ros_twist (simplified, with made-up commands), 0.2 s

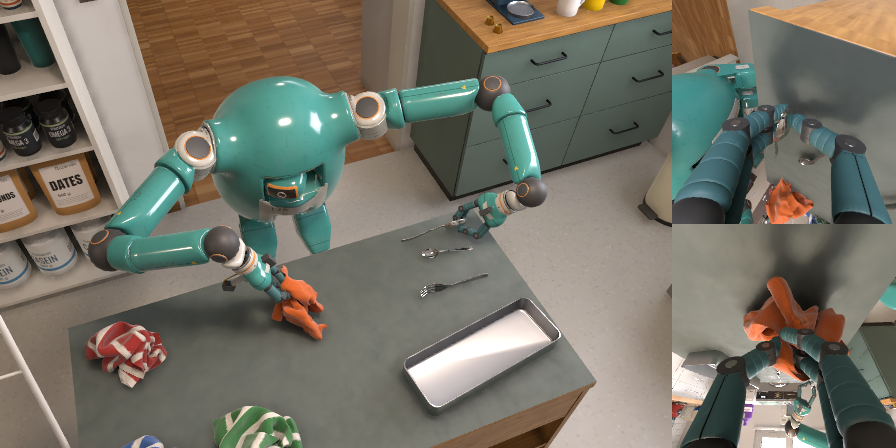R 480 -121 972, 5 47 -88, -100 0 -5, 0, tips 0 -6 146, 12 4 147, -12 2 145. L 366 397 889, -43 -46 -78, 85 9 -52, 0, tips 0 15 144, 12 0 145, -12 -2 147. Base. Camera 1253 -253 2101, -62 21 -76, 33 95 -1

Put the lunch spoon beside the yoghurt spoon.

right_twist: {linear: {x: 0.000, y: 0.000, z: 0.000}, angular: {x: 0.00, y: 0.00, z: 0.00}}
right_gripper: {position: 0.000}
right_thumb: {thumb_x: 0.000, thumb_y: 0.000, thumb_z: 0.000}
right_index: {index_x: 0.000, index_y: 0.000, index_z: 0.000}
right_middle: {middle_x: 0.000, middle_y: 0.000, middle_z: 0.000}
left_twist: {linear: {x: -0.002, y: -0.001, z: -0.008}, angular: {x: 0.00, y: 0.00, z: 0.00}}
left_gripper: {position: 0.000}
left_thumb: {thumb_x: 0.000, thumb_y: 0.000, thumb_z: 0.000}
left_index: {index_x: 0.000, index_y: 0.000, index_z: 0.000}
left_middle: {middle_x: 0.000, middle_y: 0.000, middle_z: 0.000}
cmd_vel: {linear: {x: 0.000, y: 0.000}, angular: {z: 0.00}}
